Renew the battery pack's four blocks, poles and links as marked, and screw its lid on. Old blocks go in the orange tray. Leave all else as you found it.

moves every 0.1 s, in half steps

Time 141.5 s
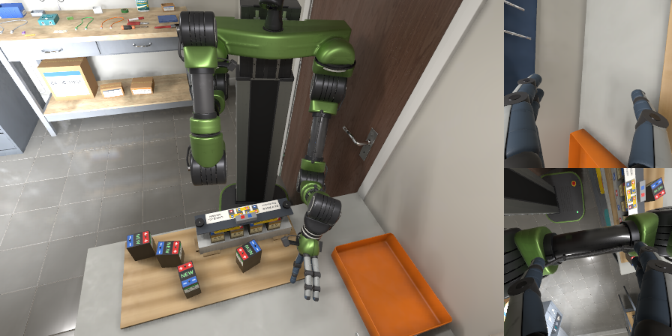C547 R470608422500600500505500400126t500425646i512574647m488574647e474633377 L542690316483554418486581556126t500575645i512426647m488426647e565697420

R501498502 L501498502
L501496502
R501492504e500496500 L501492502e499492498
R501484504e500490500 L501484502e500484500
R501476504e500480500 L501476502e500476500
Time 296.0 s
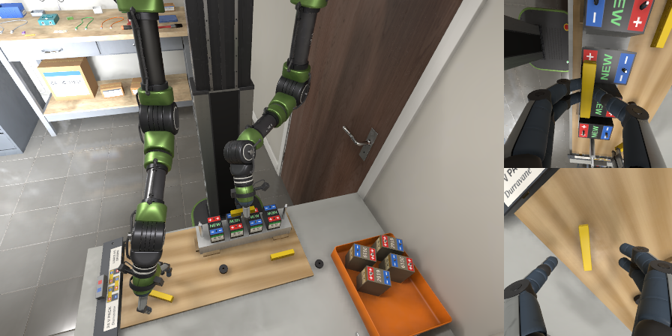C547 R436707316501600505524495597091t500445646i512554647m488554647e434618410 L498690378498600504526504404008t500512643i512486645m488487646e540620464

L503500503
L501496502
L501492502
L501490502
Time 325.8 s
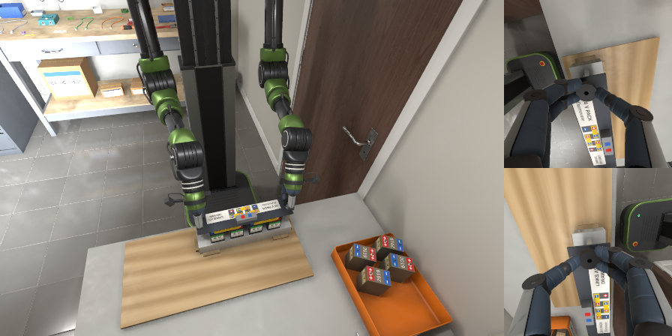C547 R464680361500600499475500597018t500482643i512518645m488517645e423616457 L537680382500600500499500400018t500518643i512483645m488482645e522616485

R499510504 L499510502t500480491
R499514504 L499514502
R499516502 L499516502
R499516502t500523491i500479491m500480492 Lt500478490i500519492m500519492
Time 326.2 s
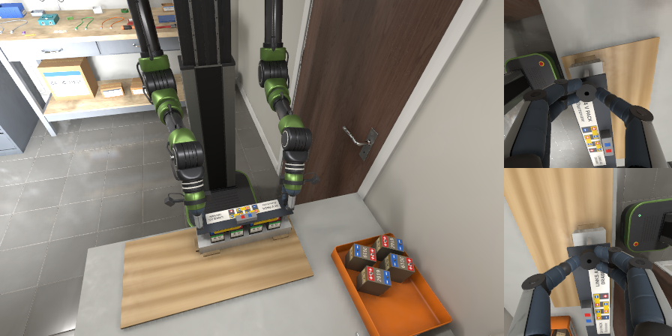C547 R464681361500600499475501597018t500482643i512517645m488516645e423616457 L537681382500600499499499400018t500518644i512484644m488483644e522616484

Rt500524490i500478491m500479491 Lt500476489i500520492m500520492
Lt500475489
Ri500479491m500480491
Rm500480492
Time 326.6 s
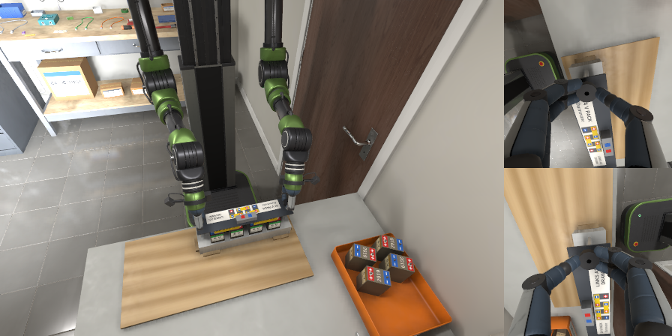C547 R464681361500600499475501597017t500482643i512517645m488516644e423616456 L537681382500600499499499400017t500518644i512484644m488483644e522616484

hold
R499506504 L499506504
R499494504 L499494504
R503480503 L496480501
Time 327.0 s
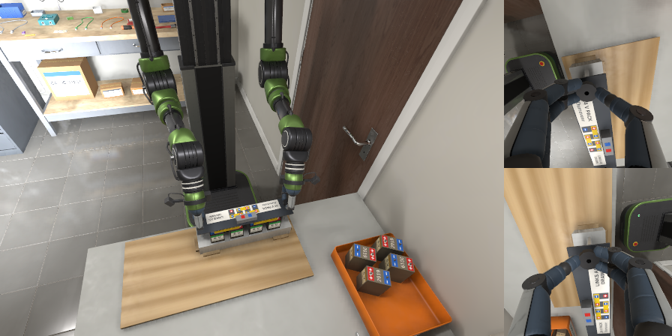C547 R464680361500600500475500597018t500482644i512517645m488516645e423616457 L537680382500600500499500400018t500518644i512483645m488483645e522616484

R507466504 L492466500
R512460508 L487460501t500477490i500520492m500520492
R511466511t500523490i500480492m500481492 L484466504t500479491i500519492m500519492
R510478509 L487478503
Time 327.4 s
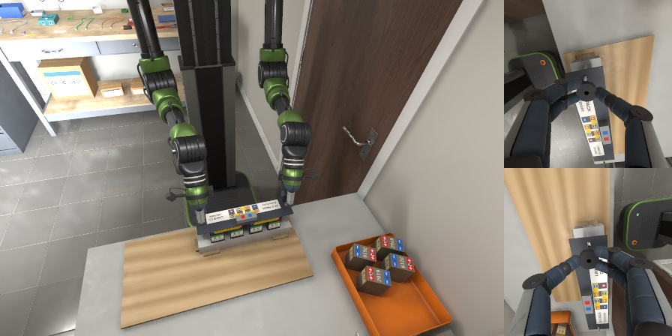C547 R466674362500600499475501597018t500482644i512517645m488516645e423617458 L535674381500600500499500400018t500518644i512483645m488483645e522616485

Rt500522490i500481492m500482492 L492488500t500480491i500518492m500518492
Rt500521491m500482493 Li500518493m500518493
Lt500480492i500517493
Ri500482492m500483493
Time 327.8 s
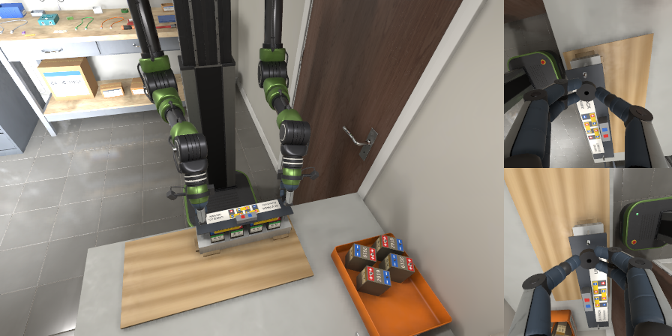C547 R466674362500600500475500597018t500482644i512517645m488516645e423616457 L534674381500600500499500400018t500518644i512483645m488483645e521616485

hold
L499498504
Lt500481492m500517493
Li500516493
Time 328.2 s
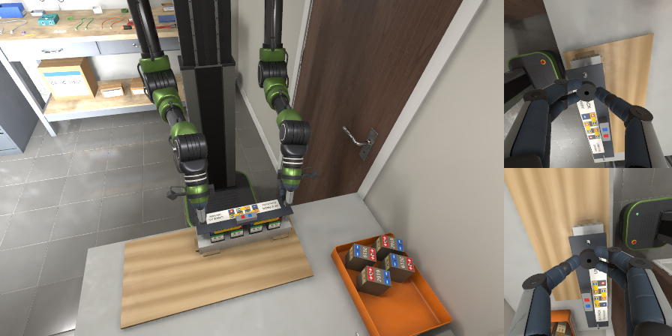C547 R466674362500600500475500597018t500482644i512517645m488516645e423616457 L534674381500600500499500400018t500518644i512483645m488483645e521616485

Lm500516493
hold
R498502501 L501502502
R492508500 L507510506
R487516501502500499500 L510518507499498502500
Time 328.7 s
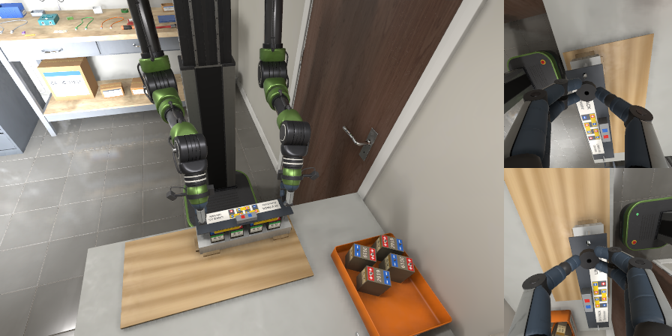C547 R466674362500600500475500597018t500482644i512517645m488516645e423616457 L535674381500600500499500400018t500518644i512483645m488483645e522616485

R484522500 L512524508
R485524500 L510524507
R490522499 L507520506
R496518501 L503516503
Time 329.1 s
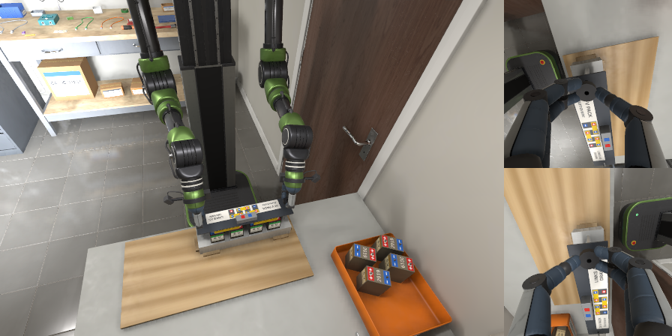C547 R463679362500600501475499597018t500482644i512517645m488516645e423616457 L537679382499600500499500400018t500518644i512483645m488483645e522616485

R499512502 L501514502
R499510502 L499512502
R499510502 L499510502
R499510502 L499510502
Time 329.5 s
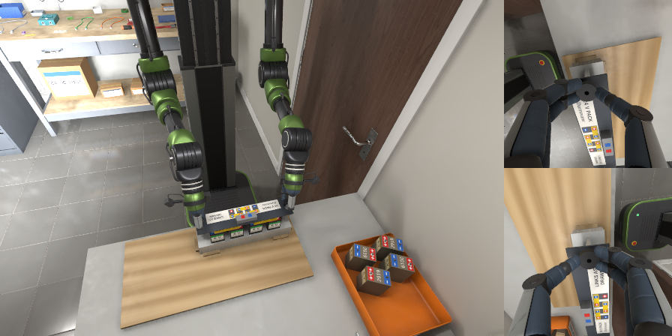C547 R463681362500600501475499597018t500482644i512517645m488516645e423616457 L537681382499600500499500400018t500518644i512483645m488483645e522616485

R499508502 L499508502
R499508502 L499506502
Lt500480491m500517493
hold
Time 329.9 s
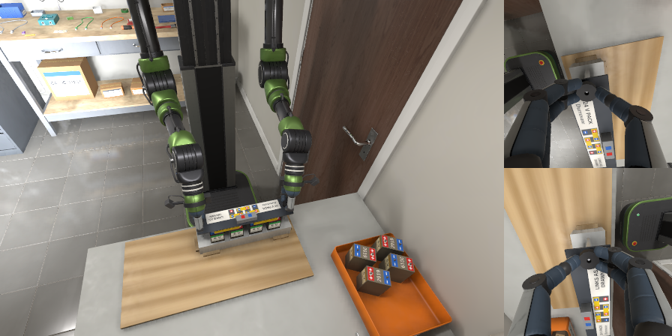C547 R464683362500600501475499597018t500482644i512517645m488516645e423616457 L537683382499600500499500400018t500518644i512483644m488483645e522616485

hold
R498500501498514499500 L501500502500514500500
R498500501498528499500 L499500502500530500500
R498500501500550500500 L499500502500550500500
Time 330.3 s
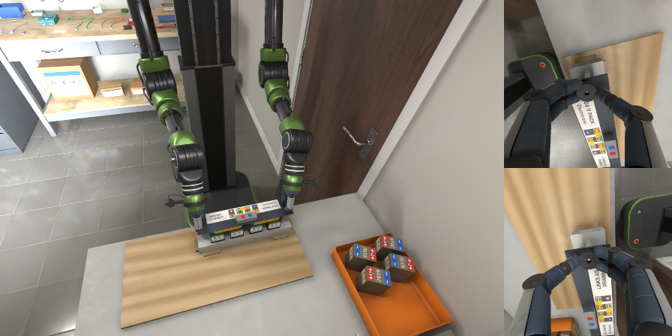C547 R463683362501600500482500598018t500482644i512517645m488516645e423616457 L537683382499600500492500400018t500518644i512484644m488483645e523616484

R498500501500568500500 L499500502500568500500
R498500501499590502500 L499502502500588500500t500479490i500517493
R499500502499606502500 L499502504500606500500
R499500502499616502500 L499502504500616500500
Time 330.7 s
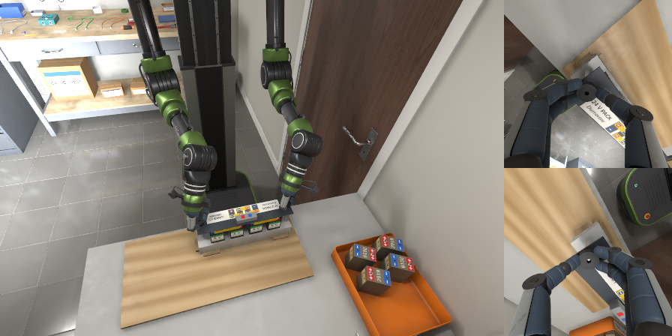C547 R463683362501600501533499595018t500482644i512517645m488516645e427615453 L536683382500600501445501416018t500518644i512484644m488483645e525614480

R499500502499618502500 L499502504499620502500t500478490m500518493
R499500502499620502500 L499500504499622502500t500477490i500518493m500519493
R499500502500620500500 L499500504499622502500t500476489m500519492
R499500502500620500500 L501500504499622502500
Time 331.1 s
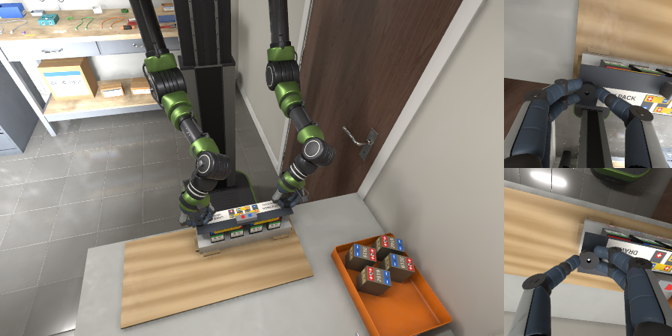C547 R463683362501600500588499547018t500482644i512517645m488516645e435609443 L536683382501600500403501476018t500518644i512484644m488483645e530609468

R499500502500618500500 L501500504502620501500
R499500502499618502500 L501500504502620501500
R499500502500620500500 L501500504502620501500
R499500502502620501500 L501500504502622501500
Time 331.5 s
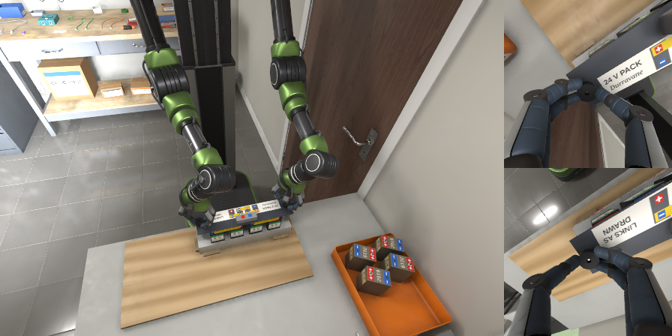C547 R463683362500600499597500475018t500482644i512517645m488516645e440599430 L536683383500600499412501548017t500518644i512484644m488483645e532599454

R499500502502620499500 L501500504502622501500
R499500502501620498500 L501500504502620499500t500477490m500518493
R499500502501620498500t500522490i500482493 L501500504502620499500
R501500502501620498500 L503500505501620498500
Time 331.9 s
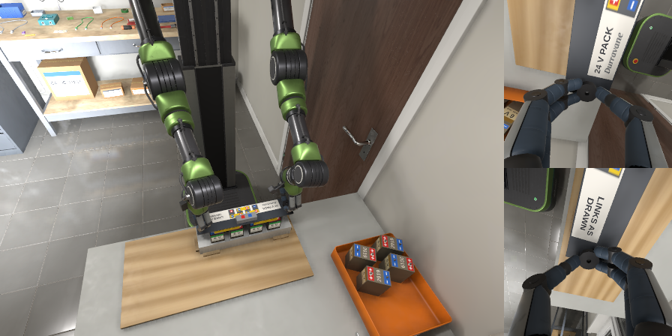C547 R463683362499600499554499416018t500482644i512517645m488516645e440591420 L536683383500600500469500595018t500518644i512484644m488483645e529589444

R501500502501620498500 L503500505500622500500
R499500502501620498500 L503500505501622498500
R500502500501620498500 L503502503501622498500
R500502500499622498500 L503502503501620498500
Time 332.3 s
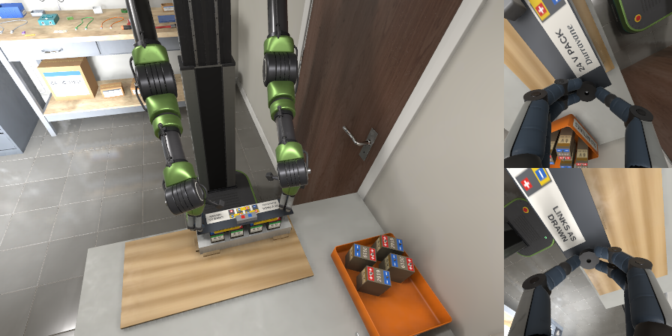C547 R463683362498600500483499401018t500482644i512517645m488516645e434594421 L537683383499600499542501591018t500518644i512484644m488483645e523595448

R500500500499622498500 L503502503501620498500
R500502500499622498500 L501502502501620498500
R500502500499622498500 L502502501501620498500t500478490i500517493m500517493
R500502500499622498500 L502502501499622498500
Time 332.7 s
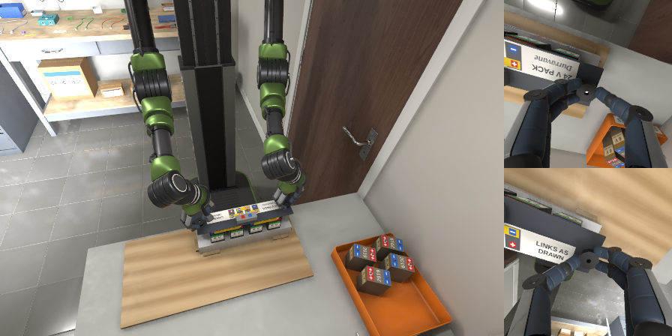C547 R464683362498600501421499439018t500482644i512517645m488516645e426604432 L537683383499600500592501538018t500518644i512483645m488483645e519604460

R500502500497620497500 L501502502499622498500
R498502499497620497500 L501502502499622498500
R498502499497622497500 L502502501499620498500
R498502499497622497500 L499502502498620499500
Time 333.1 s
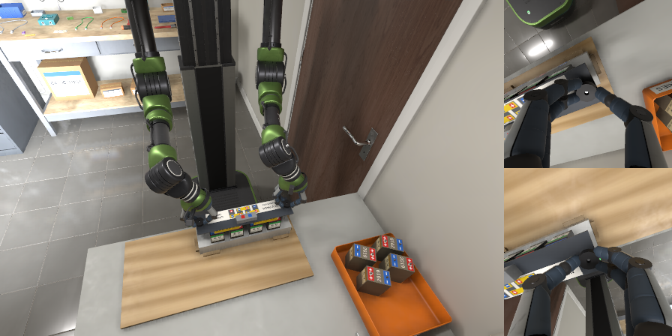C547 R464683362499600501400498510018t500481644i512516645m488516645e422612445 L537683383499600500594501465018t500518644i512483645m488483645e518612474

R498502499496618499500 L499502502498618499500
R498500499496606499500 L499502502498606499500
R498500499496590499500 L499502502496590499500
R498500499496570499500 L499502502496570499500
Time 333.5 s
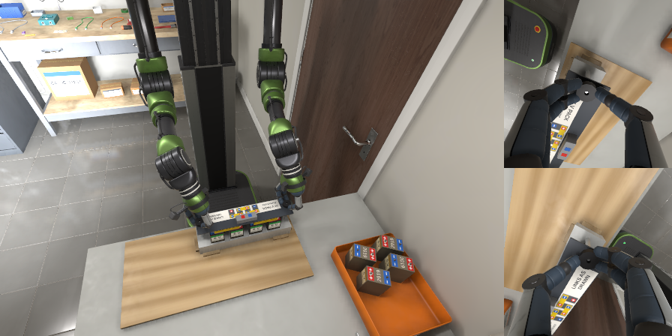C547 R464683362499600502428498569018t500481644i512516645m488516645e421616454 L537683382499600501552501415018t500518644i512483645m488483645e520616483

R498500501496550499500 L499500502498552499500
R500500500496530499500 L501502502498530499500
hold
R498500501498504499500
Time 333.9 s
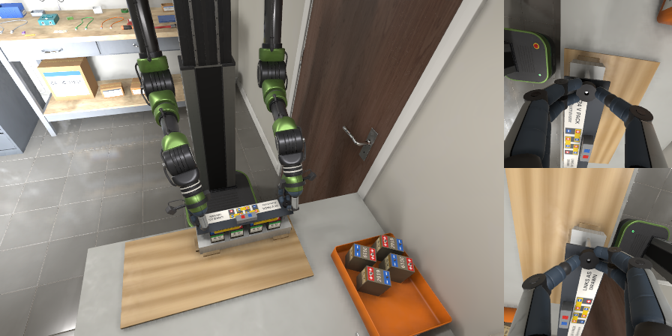C547 R464683362500600501446499584018t500481644i512516645m488516645e422616456 L537683382500600500531500405018t500518644i512483645m488483645e521616485

L499500502500502500500
hold
hold
Rt500518492i500487495m500487495 Lt500483493i500513495m500513495
R499498502498498499500t500506498i500496499m500495499 L501498502500498500500t500494498i500505499m500505499
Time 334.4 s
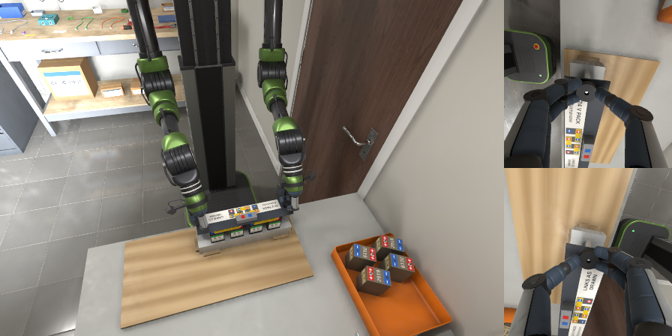C547 R464683362500600501446499584018t500481644i512516645m488516645e422616456 L537683382500600500530500405018t500518644i512483645m488483645e521616485

R500494500498484499500t500499500i500501500m500501500 L501496502500484500500t500501500i500499500m500499500
R500490500498468499500t500498500i500502500m500502500 L501492504500468500500t500502500i500498500m500498500
R500486500500444500500t500498500i500503500m500504500 L501488504500444500500t500503500i500497500m500497500
R500484500500422500500t500497500i500504500m500504500 L499484502500424500500t500503500i500496500m500496500
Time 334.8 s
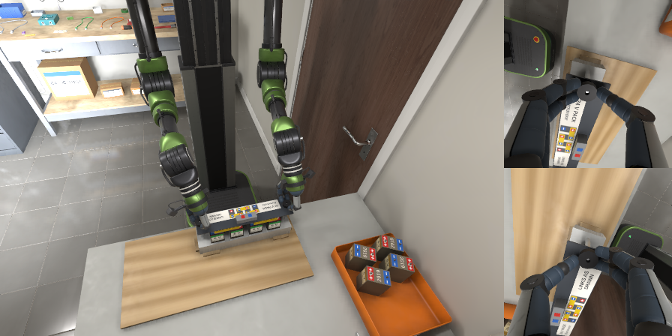C547 R463682362499600501432499574024t500478644i512519645m488519645e421616455 L537682383499600500547501412024t500522644i512481645m488480645e520616484

R500482500500398500500t500493501i500508501m500509501 L499484502501398498500t500507501i500492501m500493501
R500484500501380498500t500493501i500508501 L500484500501380498500t500507501i500492501
R502488499501368498500t500495501 L500488500501368498500i500494501m500495501
R503492497501364498500 L501492498501364498500
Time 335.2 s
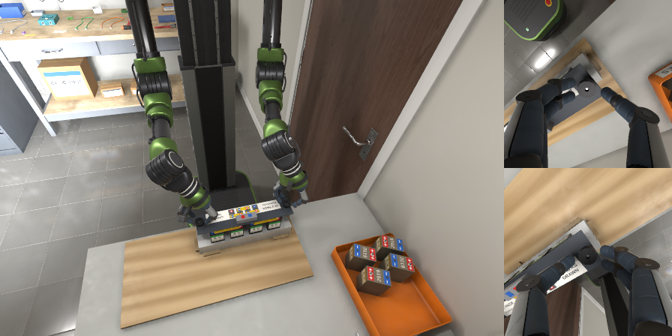C547 R463680362498600501401498513038t500471645i512526646m488527646e422613446 L537680383499600500593501462038t500528645i512473646m488473646e518613475

R503496497501364498500 L499496498501362498500
R503496497501364498500 L501496496501362498500m500499500
R503496497502364499500 L501496498500364500500
R502496499502364499500 L501496498500364500500
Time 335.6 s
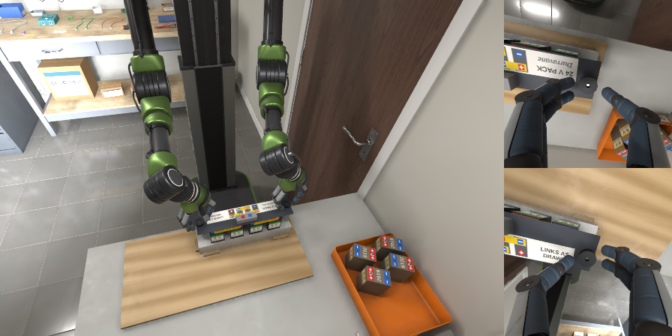C547 R464680361499600499425499433040t500471645i512527646m488528646e427604431 L537679382500600499589501546040t500529645i512473646m488472646e519604459

R502496499502364501500 L501498498502364501500
R502496501502364501500 L501496498502364501500
R502494501500364500500i500501500 L502496501502364501500
R501494502500364500500 L501496502500364500500
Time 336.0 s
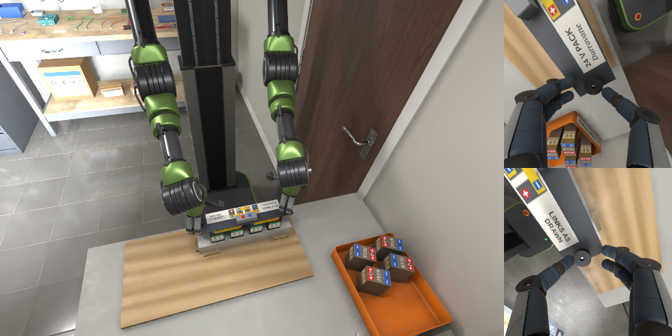C547 R464679359500600499501499400040t500471645i512528646m488528646e436591418 L537680380500600499524500597040t500529645i512472646m488472646e524591444

R501496504500362500500 L501496504500364500500
R498496506501362502500 L500496506500364500500
R497496510499364502500t500499500 L497496510499364502500
R495496511499364502500 L497496512499364502500
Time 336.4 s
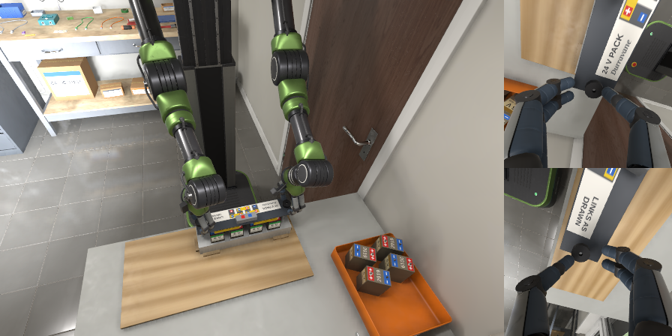C547 R464679359501600499577499436040t500471645i512528646m488528646e441592421 L537680380501600500443501582040t500529645i512472646m488472647e531591445

R493498510500364500500 L497496512499364502500
R493496509499364502500 L497496510499362502500
R493498509499364502500 L497498510499362502500
R495500509499364502500 L497498510499364502500
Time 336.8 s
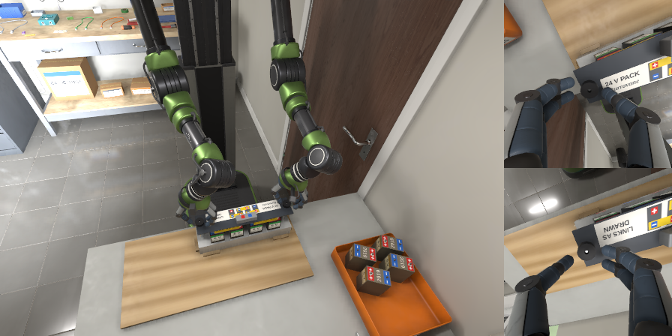C547 R464679361501600500599499515041t500470645i512528646m488528646e438605437 L537679381501600501401501510040t500529645i512472646m488472646e531604461

R496502507500364500500 L498502508500364500500
R496504507498364499500 L498504506498364499500
R496508505498364499500 L496508505498364499500
R496512505498366499500 L496512505498366499500
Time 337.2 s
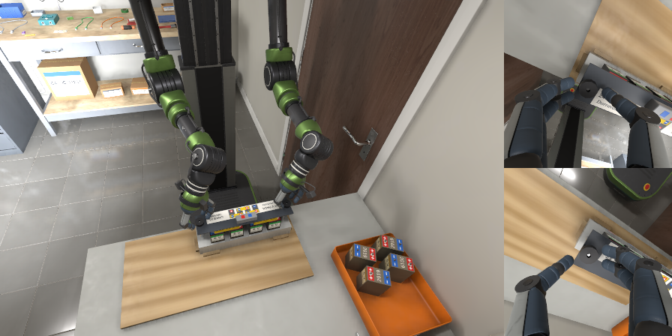C547 R463680362501600501553499585041t500470645i512528646m488528646e429613451 L537680382500600501427501432040t500529645i512472646m488472647e527613477

R498514501498380499500 L497514503498380499500
R498514499498398499500 L498514499498398499500
R500508500499422498500 L500508500498424499500
R500504500499444498500 L500504500498444499500
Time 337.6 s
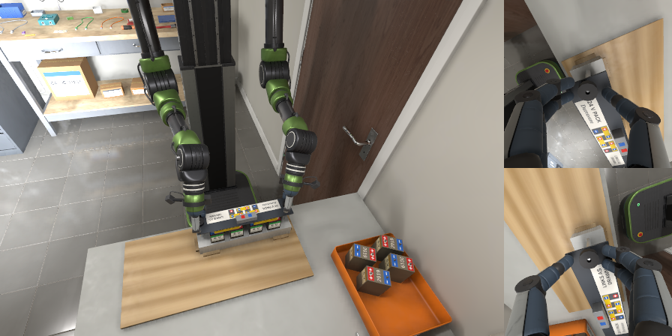C547 R463682362500600501489499599041t500470645i512528646m488528646e424616456 L537682382499600501485500401040t500529645i512472646m488472647e523616484

R500500500498468499500 L499500502498468499500
R499498502498486499500
hold
hold
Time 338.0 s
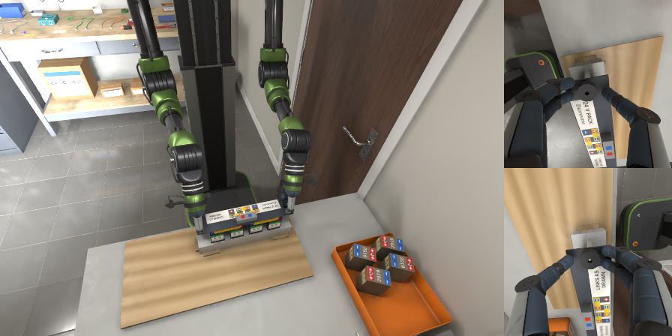C547 R463683361500600500475500597041t500470645i512528646m488528646e423616457 L537683382499600500499500400040t500529645i512472646m488472647e522616485

hold
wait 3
R497500503 L499498504
hold
hold
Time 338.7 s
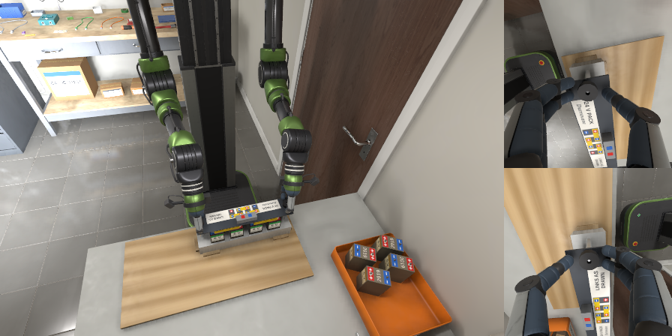C547 R463683362500600500475500597041t500470645i512528646m488528646e423616457 L537683383499600500499500400040t500529645i512472646m488472647e522616485

hold
R499496504t500504500i500497500m500497500 L499500502501500498500t500496500i500503500m500504500
R501496504500502500500t500511500i500490500m500490500 L499498502501502498500t500493500i500506500m500507500
R501496504500504500500t500510498i500493499m500493499 L498498501501504498500t500490497i500508498m500508498
R499498502500506500500t500502500i500499500m500499500 L498498501501506498500t500498500i500502500m500502500
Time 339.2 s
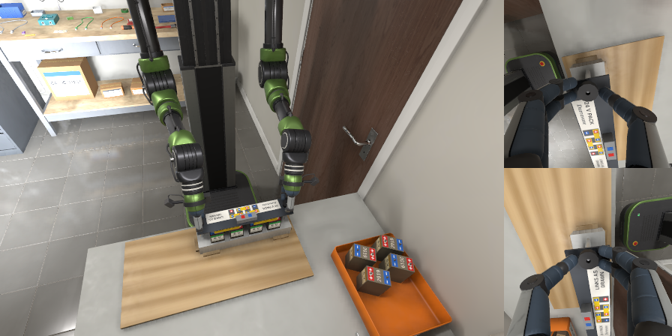C547 R463682362500600500476500597027t500478645i512522646m488521646e423616457 L537683383500600500498500400029t500523645i512477646m488477646e522616485

R499498502500516500500t500499500i500496500m500497500 L498498501500516500500t500500501i500503501m500504501
R499498502500530500500t500514495i500490497m500490497 L499498502500530500500t500503501m500503501
R499498504500548500500t500530486i500477492m500477492 L501498502500548500500i500503501
R497498503500566500500t500538477i500471486m500470486 L499498502500566500500t500490497i500507498m500507498
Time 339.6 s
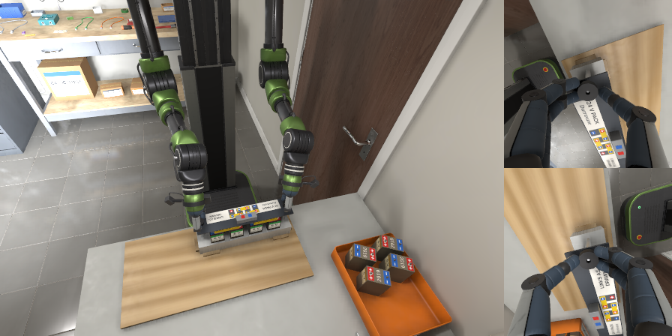C547 R463683362500600500493500600020t500480644i512516645m488518645e424616457 L536683383501600500481501402027t500524645i512480647m488481647e523616484

R499498504499588502500t500534480i500477489m500473487 L499498502500588500500t500474490i500518493m500518493
R499498504499606502500t500532482i500479490m500473488 L499498504500606500500t500497501i500501500m500500501
R499496504499616502500t500530485i500480492m500474489 L499498504499616502500t500494498i500507498m500506498
R499496504499620502500t500529485i500481492m500475489 L499498504499618502500t500484494i500515495m500514495
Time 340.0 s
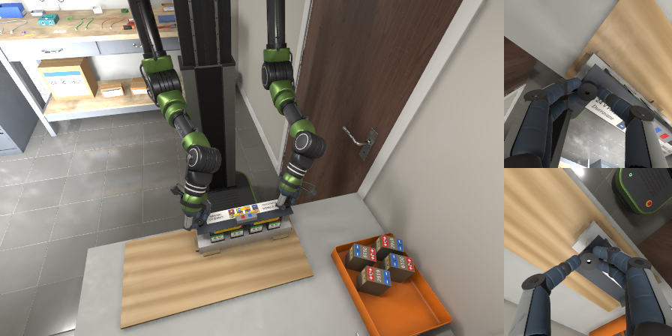C547 R463683362501600501551499586018t500482643i512515644m488518645e429614451 L536683383501600500428501430021t500521645i512482646m488483646e526613478

R499496502499620502500t500528486m500476490 L499498502499618502500t500479490i500518493m500517493
R499498502499620502500t500527487i500482493 L499498502499618502500t500483492i500515494m500514494
R499498502499620502500m500477490 L499496504500620500500t500484493i500515495m500513495
R499496502500620500500t500526488i500483493 L499496504500620500500t500485495i500514496
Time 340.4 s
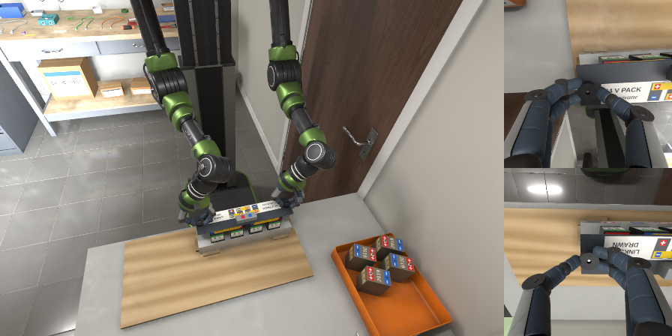C547 R463683362501600500596499528018t500482643i512516645m488518645e436607440 L536683383501600499400501497018t500520644i512483646m488485646e531607465

R499496502500618500500 L499496504502618501500m500512496
R499498502502618501500t500525488m500478491 L499496504502618501500t500485494i500514495
R498498501502618501500i500484493 L499498504502618501500t500485494i500513495
R498496501502620501500 L499498504502618501500t500486495i500512496m500510497
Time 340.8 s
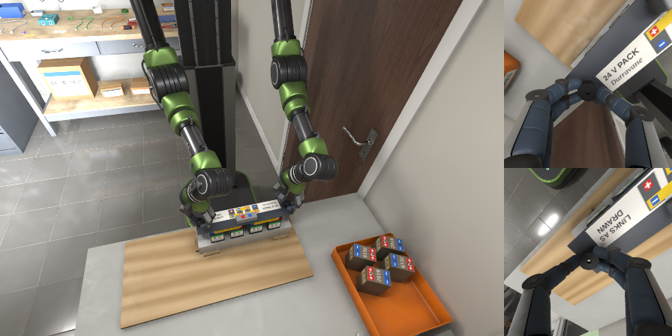C547 R463683363501600499590499456018t500482643i512516645m488518645e440597427 L537683383500600499425501566019t500520644i512483646m488485646e531597451

R498498501500620500500t500525489 L499496504502618501500t500488496i500511496
R498498501502620501500 L498496506502620501500m500509497
R497498503502620501500 L498498506500620500500t500491497i500508497m500507497
R497498503501620498500 L498498506500618500500t500493498i500507498m500505498
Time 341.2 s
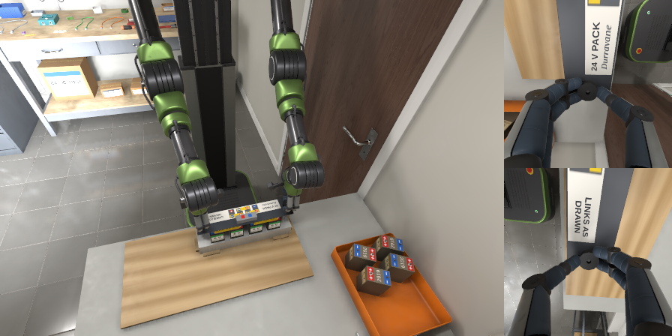C547 R464683362499600499537500407018t500481644i512515645m488518645e439591419 L537683383499600499489501599019t500520644i512483646m488485646e527590444

R497498503501620498500 L500498506501618498500
R497498503501620498500 L501498504501618498500t500491497i500509497m500507498
R497498503501620498500 L501498504501620498500t500489496i500511496m500509497
R497498503499620498500 L501498504501620498500t500488496m500510497
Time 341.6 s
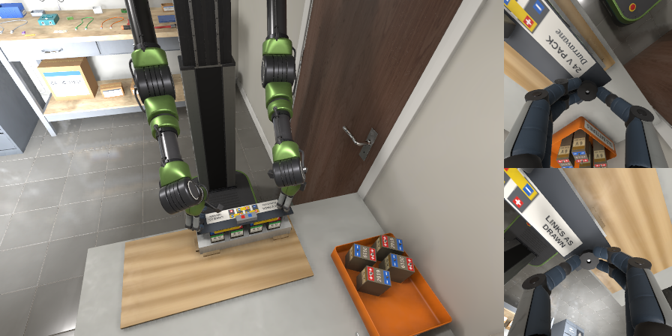C547 R464683362499600500464499407018t500481644i512516645m488518645e431598424 L537683383499600500559501581019t500520644i512482646m488484646e521597450

R497498503499620498500t500524489i500485494m500479491 L501498504499620498500
R497498503499622498500 L501498504498618499500
R497498503499622498500 L501498504498618499500t500489496
R497498503499620498500 L501498502498618499500
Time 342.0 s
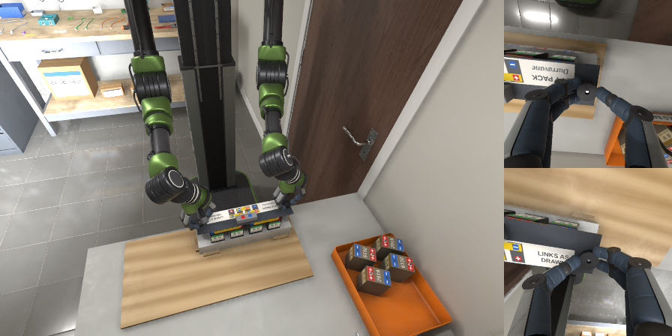C547 R464683362499600500410499456019t500481644i512516645m488518645e425607436 L537683383499600501598501519019t500519644i512482646m488484646e518607464

R497498503499620498500 L501498502499620498500t500490497
R496498505499620498500 L499498502498620499500
R496498505498620499500 L499498502498620499500t500491497m500510497
R496498505498618499500 L501498502498616501500i500510497m500509497
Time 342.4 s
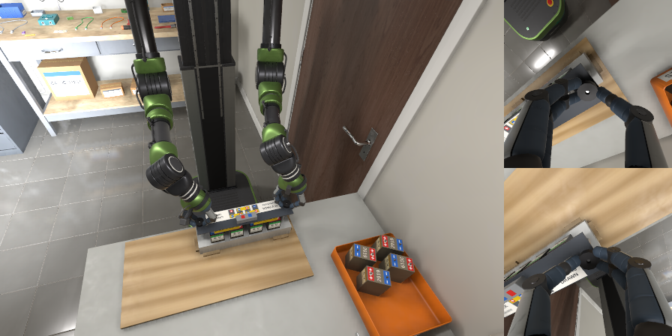C547 R463683362499600501404499529019t500481644i512515645m488518645e422614449 L537683382500600502585501447019t500520644i512483646m488484646e519613477

R499498504498606499500 L501498502496604501500m500508497
R499498504496590499500 L501498502496588501500t500491497i500509497
R499498504496568499500 L501498502496568501500
R499498504496550499500 L502498501498550501500
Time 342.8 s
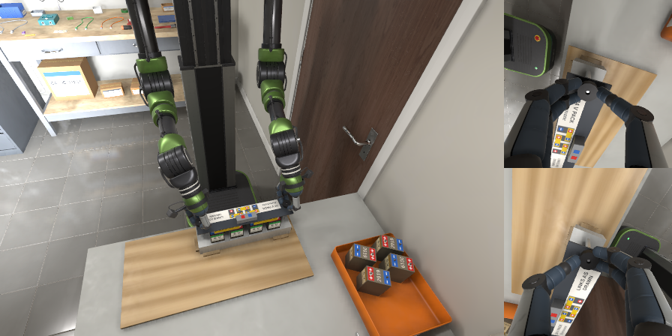C547 R463683362500600501436499577018t500481644i512515645m488518645e421616455 L536683383501600501542501409019t500520644i512483646m488484646e520616484

R499498504498530499500 L502498501498530501500
hold
Rt500524490i500486495
hold
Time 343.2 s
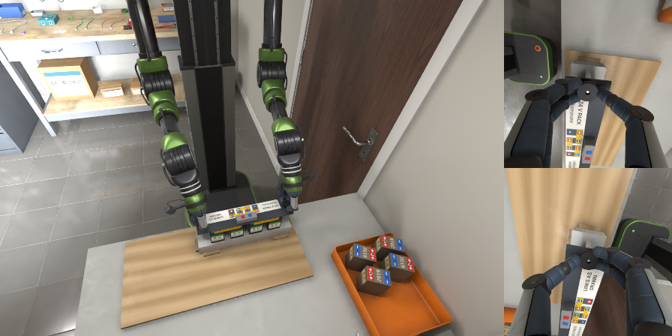C547 R463683362500600501447500585019t500481644i512515645m488518645e422616456 L536683383501600501530501404019t500520644i512483646m488484646e521616485

hold
Rt500512495i500493497m500489496 L502496501t500495499i500505499m500504499
R501496504500496500500t500500499i500500499m500499500 L501494502499496502500t500499500i500501500m500501500
R501494504500484500500t500499500i500501500m500501500 L502494501498484501500t500501500i500498500m500498500
R501492502498468499500t500498500i500503500m500503500 L502492501498466501500t500503500i500497500m500497500
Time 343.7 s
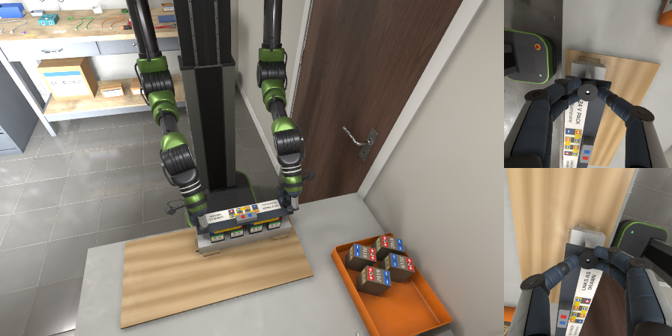C547 R463682362500600501442499581023t500478644i512517645m488519646e421616456 L537683383501600501535500406023t500522645i512481647m488482647e521616484

R501490502498444499500t500498500i500504500m500504500 L502488501499444502500t500504500i500496500m500496500
R501486502500422500500t500494500i500509500m500507500 L499486502499422502500t500508500i500491500m500490500
R499484502500398500500t500493501i500509501m500507501 L498484499500398500500m500489499
R501484498500380500500 L498486499500378500500t500504500m500492500
